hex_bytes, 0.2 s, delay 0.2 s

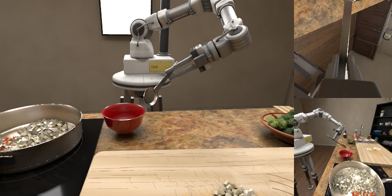R 85 137 662, -83 51 23, -53 -85 0, 15. Camera 1206, 0 33 94, 100 -1 0

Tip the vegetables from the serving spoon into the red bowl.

77C66E7579F67DB9E3FFF
